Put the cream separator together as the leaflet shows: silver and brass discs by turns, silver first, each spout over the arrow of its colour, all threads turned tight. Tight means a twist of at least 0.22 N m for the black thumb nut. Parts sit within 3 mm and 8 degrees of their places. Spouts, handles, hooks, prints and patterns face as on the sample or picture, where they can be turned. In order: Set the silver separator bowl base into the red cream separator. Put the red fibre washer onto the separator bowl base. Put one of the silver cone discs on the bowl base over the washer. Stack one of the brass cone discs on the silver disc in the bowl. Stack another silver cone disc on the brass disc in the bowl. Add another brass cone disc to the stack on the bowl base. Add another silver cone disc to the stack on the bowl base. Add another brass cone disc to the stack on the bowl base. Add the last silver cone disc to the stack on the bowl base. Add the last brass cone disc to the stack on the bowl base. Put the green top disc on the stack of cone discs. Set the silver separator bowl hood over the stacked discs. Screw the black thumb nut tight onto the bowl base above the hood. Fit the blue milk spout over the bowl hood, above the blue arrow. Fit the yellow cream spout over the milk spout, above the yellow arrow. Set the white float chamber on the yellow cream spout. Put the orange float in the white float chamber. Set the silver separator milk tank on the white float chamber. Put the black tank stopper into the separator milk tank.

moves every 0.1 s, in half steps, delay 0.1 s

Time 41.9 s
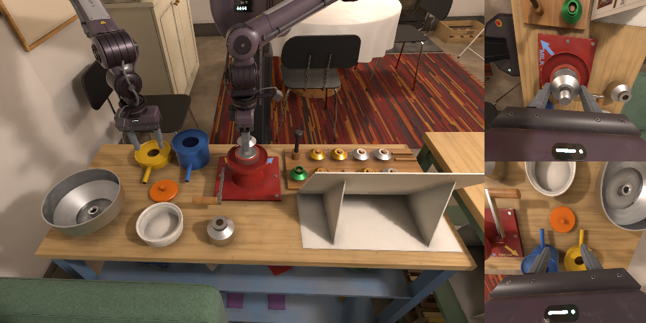C545 R424633401500600500400500493060e388533458 L497635405500600500496500400057e561532426

L502540502
L502522502500500500519
L502510502
hold
L502498502
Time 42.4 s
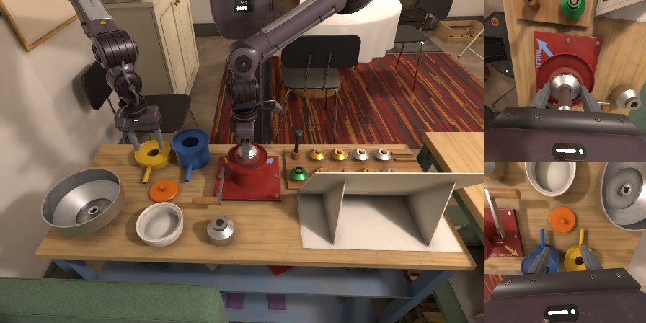C545 R424633401500600500400500493060e388533458 L497644405501600500496500400061e559538426

hold
hold
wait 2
L508480502
L520466501e518476501
L552480501e538476502
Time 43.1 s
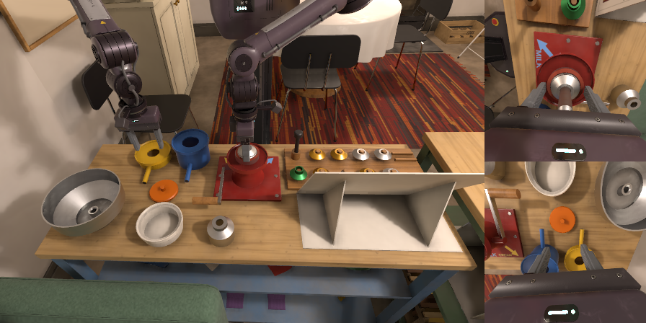C545 R424633401500600500400500493060e388533458 L497642405500600500496500400076e560537426

L584506500
L604524497
L612532494
L614538498
L612542498e575506520
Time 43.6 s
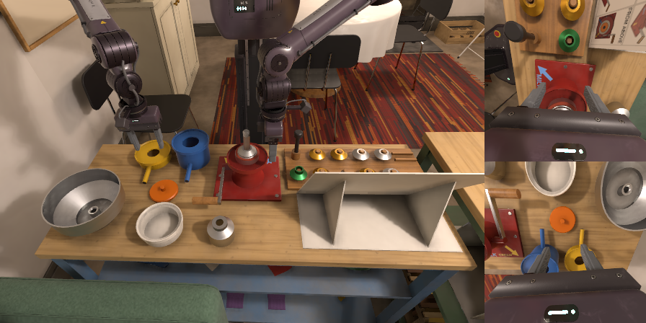C545 R424633401500600500400500493060e388533458 L519644404500600500496500400076e578535427

L612542498
L608538498e575524528
L598536497e576542532
Re504502492 L586534498e564548535
L564524499e545540528
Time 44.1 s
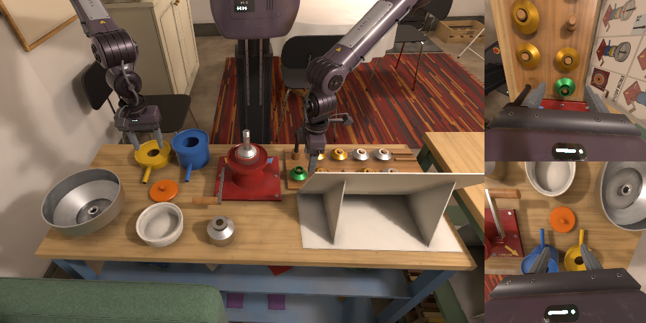C545 R424633401500600500400500493060e388533458 L549655403500600500496500400076e599541435

L540512500
L518506501
hold
hold
hold
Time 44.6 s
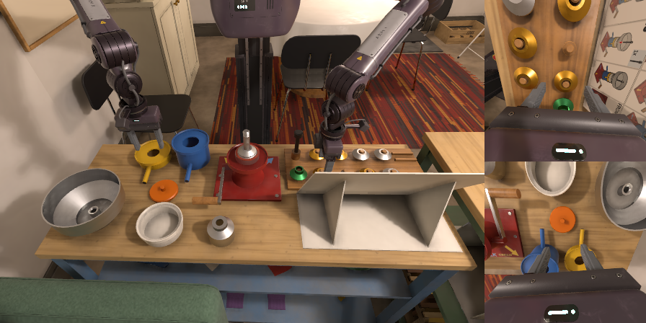C545 R424633401500600500400500493060e388533458 L559659402500600500496500400076e606546439

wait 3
L500498502
hold
hold
L498520500
L496540498
